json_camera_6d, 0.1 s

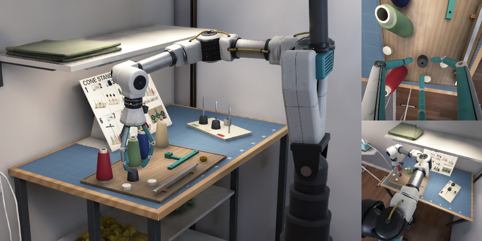R -162 147 1922, -5 94 33, 58 29 -76, 58, tips 0 -35 199, 31 18 199, -30 18 199. Camera 772, 0 -96 -30
{"arm": {"position": [-0.162, 0.147, 1.922], "rotation": [0.815, -0.153, 0.558, 0.577, 0.290, -0.763], "gripper": 0.058, "thumb": [0.000, -0.035, 0.199], "index": [0.031, 0.018, 0.199], "middle": [-0.030, 0.018, 0.199]}}

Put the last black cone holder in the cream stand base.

{"arm": {"position": [-0.162, 0.152, 1.923], "rotation": [0.815, -0.153, 0.558, 0.577, 0.291, -0.763], "gripper": 0.057, "thumb": [0.000, -0.033, 0.199], "index": [0.030, 0.018, 0.199], "middle": [-0.029, 0.017, 0.199]}}
